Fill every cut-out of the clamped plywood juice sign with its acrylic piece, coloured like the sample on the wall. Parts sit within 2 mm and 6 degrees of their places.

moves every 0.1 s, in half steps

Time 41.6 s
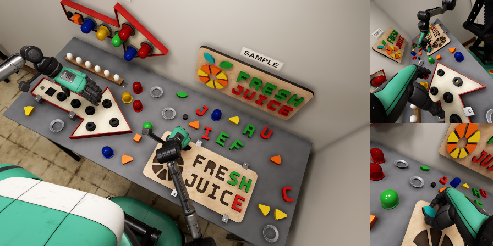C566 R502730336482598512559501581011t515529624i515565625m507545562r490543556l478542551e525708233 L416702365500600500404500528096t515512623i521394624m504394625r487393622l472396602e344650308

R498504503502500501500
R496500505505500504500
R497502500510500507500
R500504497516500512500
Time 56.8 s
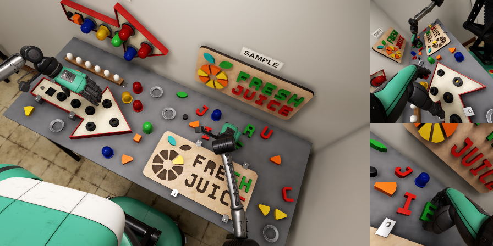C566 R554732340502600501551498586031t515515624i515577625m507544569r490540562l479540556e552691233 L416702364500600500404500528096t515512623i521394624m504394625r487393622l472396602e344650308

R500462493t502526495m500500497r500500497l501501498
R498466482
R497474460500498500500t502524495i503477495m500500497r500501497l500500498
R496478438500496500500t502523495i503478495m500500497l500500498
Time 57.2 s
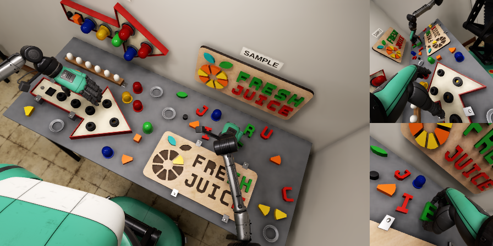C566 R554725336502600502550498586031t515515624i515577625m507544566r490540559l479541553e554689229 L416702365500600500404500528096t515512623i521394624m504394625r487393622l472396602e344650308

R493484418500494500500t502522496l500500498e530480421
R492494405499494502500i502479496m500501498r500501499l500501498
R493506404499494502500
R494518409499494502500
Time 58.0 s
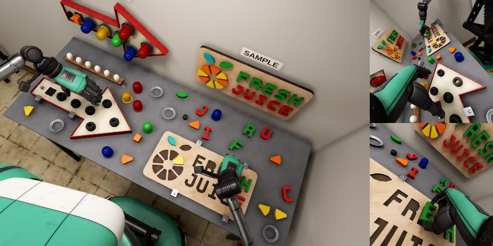C566 R552726305501600502545497589032t515514624i515578625m507545563r490542556l478542551e562677198 L416702364500600500404500528096t515512623i521394624m504394625r487393622l472396602e344650308

R500502490r500501500
R501500496
hold
hold
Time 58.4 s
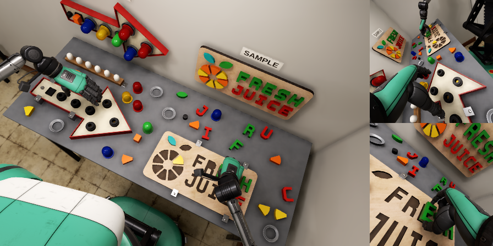C566 R552727303502600502544498590032t515514624i515577625m507545563r490543556l478542551e563676197 L416702364500600500404500528096t515512623i521394624m504394625r487393622l472396602e344650308

hold
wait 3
R500508500500500503500
R502516501502502504500
R502518501502502504500
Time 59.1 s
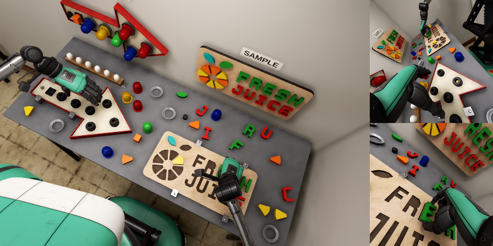C566 R552729303500600502545498590032t515514624i515577625m507545563r490543556l478542551e562676197 L416702364500600500404500528096t515512623i521394624m504394625r487393622l472396602e344650308

R500512500
R500508500
R500506500
R500504500
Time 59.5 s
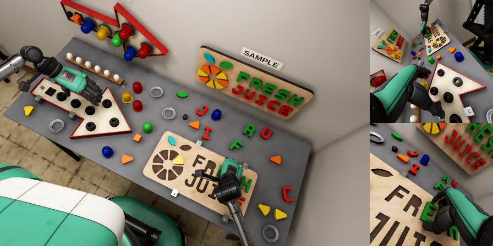C566 R552731304500600503545498589032t515514624i515577625m507545563r490543556l478542551e562677197 L416702364500600500404500528096t515512623i521394624m504394625r487393622l472396602e344650308

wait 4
Rt501511499i501490499
R500500500498500499500t500501500i500499500
Rt500499500i500501500
Rt500499500i500501500
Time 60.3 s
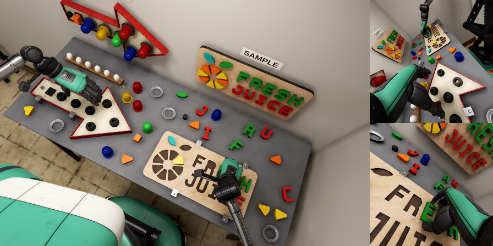C566 R552731304500600502545498590034t515513625i515579626m507545563r490543556l478542551e562678197 L416702364500600500404500528096t515512623i521394624m504394625r487393622l472396602e344650308

R500498500t500498500i500502500
Rt500498500i500502500
R500494500t500493500i500507500m500499504r500498503l500499503
R500490500t500495500m500498507r500499503
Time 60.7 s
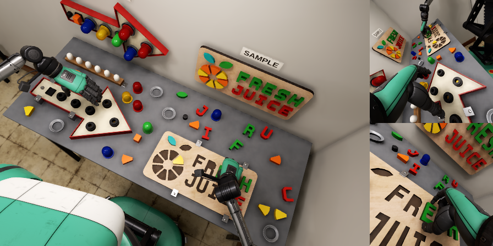C566 R552731304500600502545498589039t515510625i515582626m507544564r490543557l478541551e562677197 L416702364500600500404500528096t515512623i521394624m504394625r487393622l472396602e344650308

R500476500m500498507r500498506l501498506
R502464501m500500506r500499504l500499504
R512466504500506500500m500501504l500500502
R527478507500516500500m500501503r500500502l500500502
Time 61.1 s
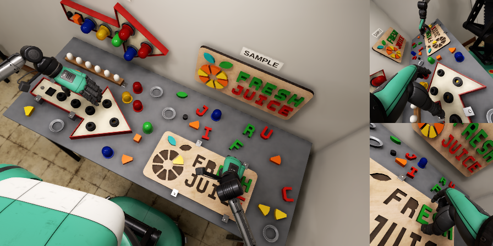C566 R553725304500600502546498589044t515506625i515587626m507543572r490541562l478540557e563676198 L416702364500600500404500528096t515512623i521394624m504394625r487393622l472396602e344650308

R549488514500530500500t500501500r500500502
R570494519500544500500r500500502
R588498525500554500500r500500502l501500501
R597498526498558499500l501500501e491528553
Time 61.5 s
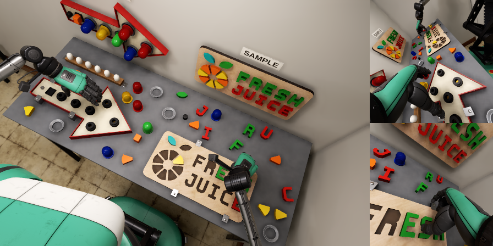C566 R566723307500600502570498572044t515507625i515587626m507544574r490541564l478539558e561680203 L416702364500600500404500528096t515512623i521394624m504394625r487393622l472396602e344650308

R602500527498560499500e491524563
R603500528498560499500r500499501l500500501
R602500530500562500500
R600502528500562500500
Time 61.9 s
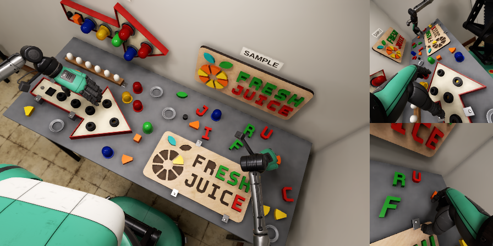C566 R588723313500600501594500535044t515507625i515587626m507544574r490540566l479539560e559685218 L416702364500600500404500528096t515512623i521394624m504394625r487393622l472396602e344650308

R593512525498556499500
R584518521498550499500
R565516515500540497500
R548510512500528497500
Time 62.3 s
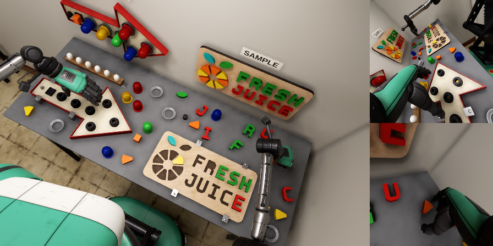C566 R605726317499600500600501500044t515507625i515587626m507544574r490540566l479539560e556685234 L416702365500600500404500528096t515512623i521394624m504394625r487393622l472396602e344650308

R530506507500518497500
R516502505501510498500
hold
hold
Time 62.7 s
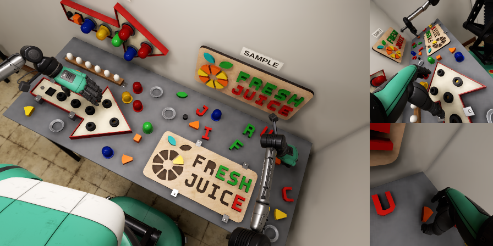C566 R609727318500600500600500491044t515507625i515587626m506544574r490540566l479539560e556683239 L416702364500600500404500528096t515512623i521394624m504394625r487393622l472396602e344650308

hold
R501500498
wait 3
R498508496498502496500t500504500i500496500
R496518495498504496500
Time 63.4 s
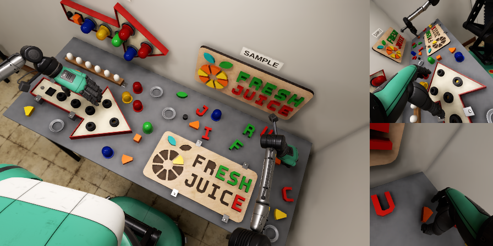C566 R609727318501600500600499490042t515508625i515586626m507544574r490540566l479539560e555684239 L416702364500600500404500528096t515512623i521394624m504394625r487393622l472396602e344650308

R496524495498504496500t500504500i500496500
R500524497i500497500
R500518500t500510499i501489499m500500498r500501498l500500498
R499510502t500501500i500498500m500500501r500501500l501500500
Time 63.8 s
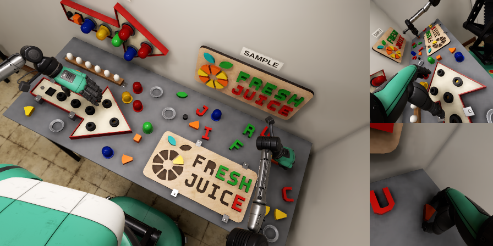C566 R609732317503600499599497489033t515513624i515579625m507544573r490540566l479539559e554685239 L416702364500600500404500528096t515512623i521394624m504394625r487393622l472396602e344650308

R500504500i500503500r500500501
Rl500500501
hold
hold
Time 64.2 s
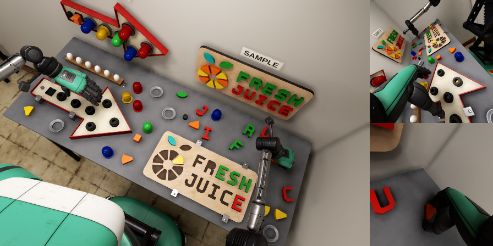C566 R609733317503600499599497489036t515512625i515582625m506544575r490540566l479539560e554685239 L416702364500600500404500528096t515512623i521394624m504394625r487393622l472396602e344650308

Rt500503500i500497500
Rt500509500i500491500
Rt500512500i500488500
Rt500505499i500496499m500500499r500500499
Rt500499500i500499500
